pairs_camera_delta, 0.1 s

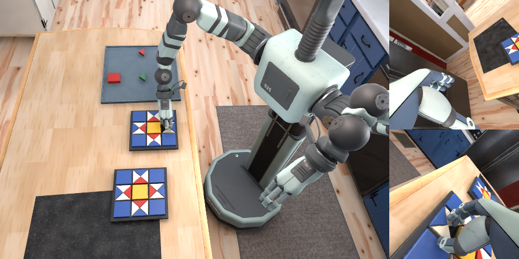R -111 -29 1199, -6 57 82, 9 82 -57, 31, tips 13 18 104, 20 61 106, 5 61 105, -9 34 54. L 196 139 660, -8 57 82, 82 -43 38, 81, tips 13 10 103, 18 -89 104, 3 -89 105, -11 -90 102. Base. Camera 1021, 8 -56 -82

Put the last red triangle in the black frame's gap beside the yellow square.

R: position x=+1 y=-3 z=-4 grip=-1 thumb thumb_x=+0 thumb_y=+0 thumb_z=+0 index index_x=+0 index_y=-1 index_z=+0 middle middle_x=+0 middle_y=+0 middle_z=+0 ring ring_x=+0 ring_y=+0 ring_z=+1 | L: position x=+0 y=+0 z=+0 rotation rx=+0.0 ry=+0.0 rz=+0.0 | base forward=+0 left=+0 turn_left=+0.0
